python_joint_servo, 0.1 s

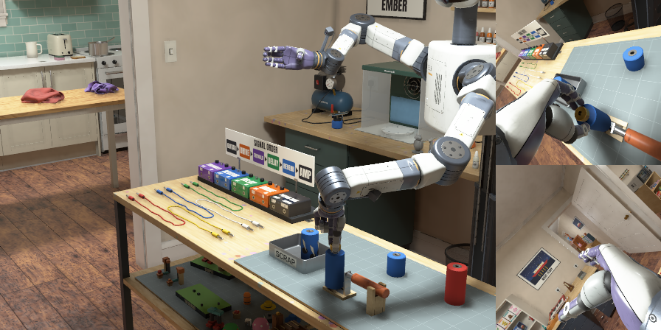R joints 122 55 -126 124 -19 -45 -151, 600 -117 567, 50 87 7, 85 -50 14, 96, tips 15 -12 123, 21 106 124, 4 106 125, -13 107 122, -28 104 102. L joints 48 46 -32 47 88 -101 -109, 539 451 141, 0 0 -100, 16 99 0, 33, tips 15 -23 124, 24 -72 126, 6 -71 125, -10 -42 59, -22 -40 53. Torso joints 809. Base. Camera 884 2024 827, -7 -96 -28, -100 8 -1
right.servo_j([2.137, 0.960, -2.192, 2.159, -0.335, -0.787, -2.632])
right.gripper.move(0.096)
right.move_thumb(0.015, -0.012, 0.123)
right.move_index(0.021, 0.106, 0.124)
right.move_middle(0.004, 0.106, 0.125)
right.move_ring(-0.013, 0.107, 0.122)
right.move_little(-0.028, 0.104, 0.102)
left.servo_j([0.845, 0.809, -0.565, 0.818, 1.542, -1.766, -1.909])
left.gripper.move(0.033)
left.move_thumb(0.015, -0.023, 0.124)
left.move_index(0.024, -0.072, 0.126)
left.move_middle(0.006, -0.071, 0.125)
left.move_ring(-0.010, -0.042, 0.059)
left.move_little(-0.022, -0.040, 0.053)
torso.move(0.809)
base.move(0.000, 0.000, 0.000)

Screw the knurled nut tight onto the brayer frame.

right.servo_j([2.138, 0.959, -2.192, 2.160, -0.334, -0.788, -2.633])
left.servo_j([0.804, 0.830, -0.533, 0.867, 1.561, -1.720, -1.822])
left.gripper.move(0.034)
left.move_thumb(0.015, -0.022, 0.124)
left.move_index(0.024, -0.073, 0.126)
left.move_middle(0.007, -0.072, 0.125)
left.move_ring(-0.010, -0.041, 0.064)
left.move_little(-0.022, -0.040, 0.056)
